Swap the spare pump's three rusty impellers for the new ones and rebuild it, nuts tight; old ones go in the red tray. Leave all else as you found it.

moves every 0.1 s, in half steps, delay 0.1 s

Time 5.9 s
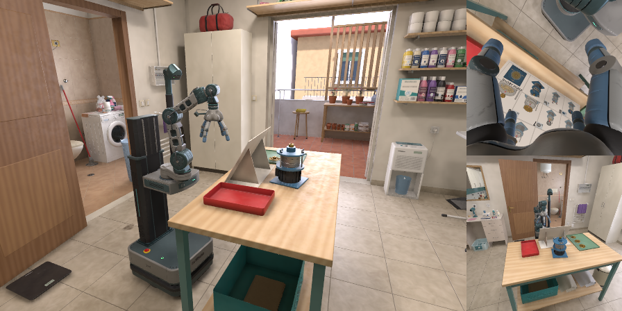C518 R470587618500600500551500586161t500407658i593500658m500593658r407500658e409558631

hold
R500496500
R500486500e500486500
R500472500e498470500
R500458500e500458500
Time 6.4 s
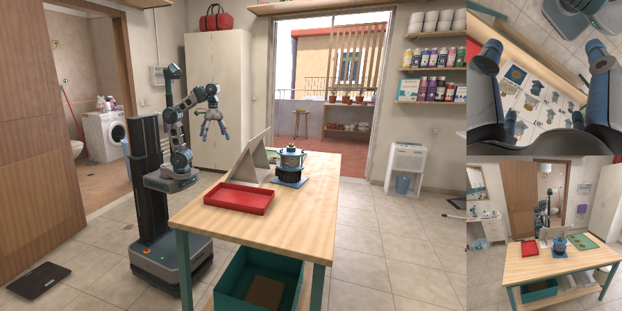C518 R470585618500600500551500586161t500407658i593500658m500593658r407500658e409558631

R500448500e504456499
R500448500e504456499
R500452500e502458500
R500456500e500458500
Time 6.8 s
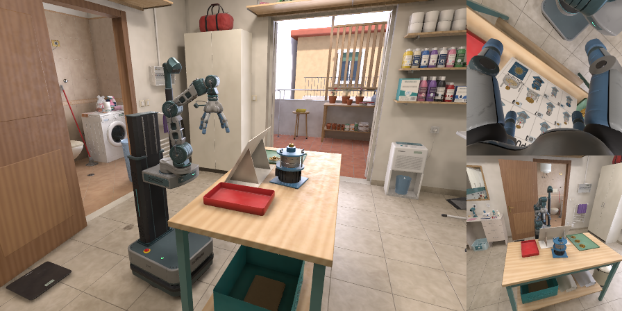C518 R470575618500600500551500586161t500407658i593500658m500593658r407500658e410548631

R500460500e500458500
R500460500e498458500
R500458500e498458500
R500456500e500458500
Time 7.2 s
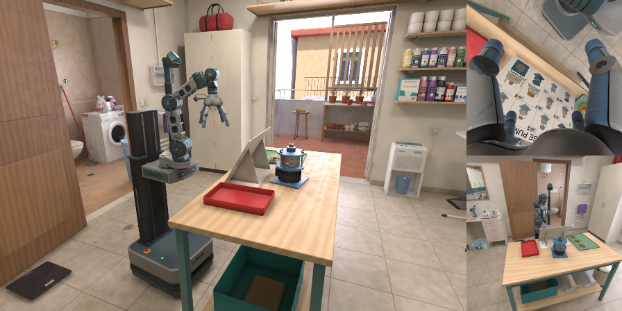C518 R470564618500600500551500586161t500407658i593500658m500593658r407500658e410537631

R500458500e500458500
R500462500e498458500
R500468500e494458501
R500480500e494468501
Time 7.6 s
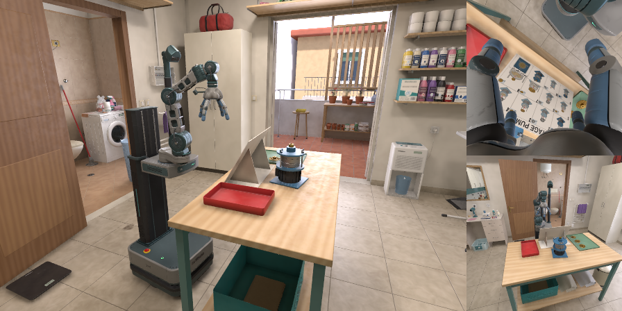C518 R470556619500600500551500586161t500407658i593500658m500593658r407500658e409528631

hold
hold
hold
hold
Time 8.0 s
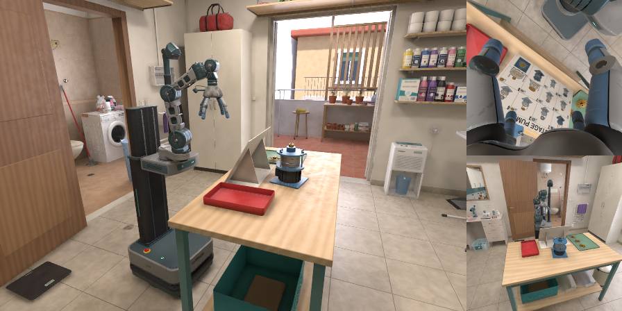C518 R470555618500600500551500586161t500407658i593500658m500593658r407500658e409526631

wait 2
R508502506500502500500
R522506516500508500500
R539512528500514500500
R554518541500518500500e537498520
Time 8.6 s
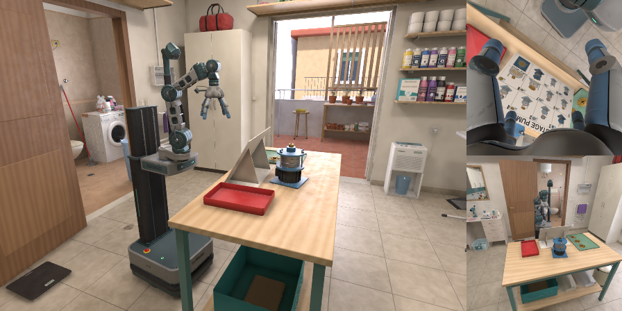C518 R473556621500600500554500584161t500407658i593500658m500593658r407500658e410526631

R564524557500524500500e546498531
R572530574500528500500e552498538
R577534587500532500500e555500545
R578538601500536498500e557500553
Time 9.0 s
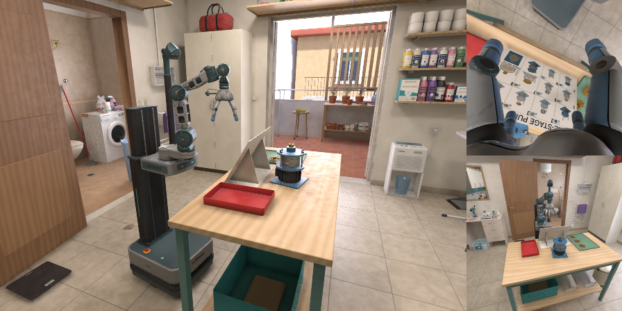C518 R487562634499600500569500572161t500407658i593500658m500593658r407500658e420526637

R573542615500538498500e555500561
R565546625500540498500e550500569
R555548633500540500500e545500574
R543546636502538498500e538500578
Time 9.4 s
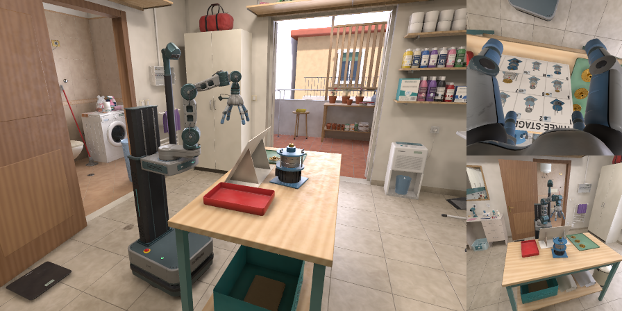C518 R502571659499600499587501549161t500407658i593500658m500593658r407500658e432526650

R532546634502538498500e528502578
R518544627502536498500e521502573
R510540617500532498500e513502569
R501536604500526498500e506502562
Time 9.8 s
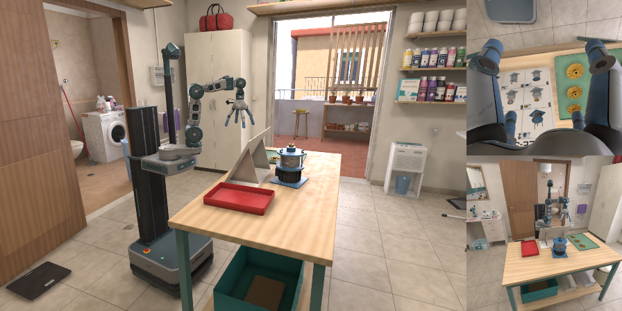C518 R508581687499600500597501524161t500407658i593500658m500593658r407500658e439526666

R497530587500522498500e501502551
R495522567502518500500e499502539
R494516544502512500500
R497508523500506500500
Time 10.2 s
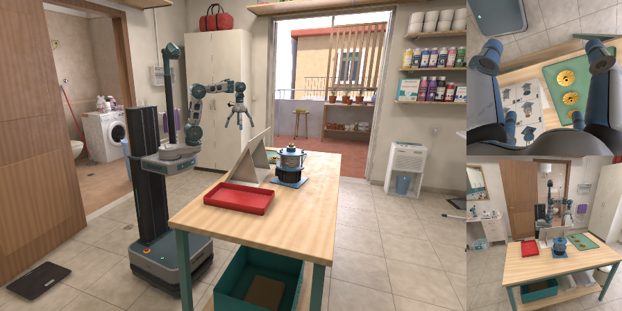C518 R508587704499600500600501508161t500407658i593500658m500593658r407500658e441527678

R498502509500502500500
hold
R500500498
hold
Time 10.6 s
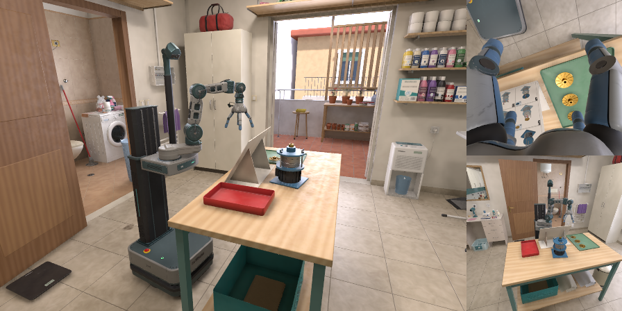C518 R507588706500600500600500506161t500407658i593500658m500593658r407500658e441527680

hold
hold
B504500502
B515500507
